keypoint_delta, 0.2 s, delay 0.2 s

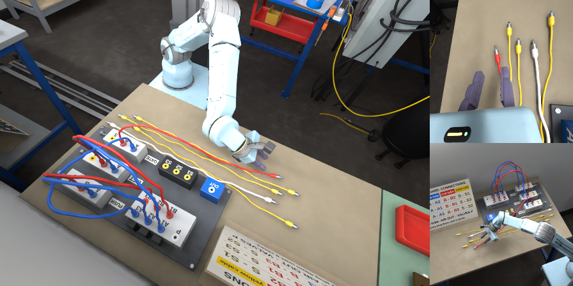R 206 598 331, 75 61 -24, -28 -3 -96, 31. Camera 665, 8 82 56, 100 -9 0

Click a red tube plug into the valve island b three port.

R516515496503496497501499498
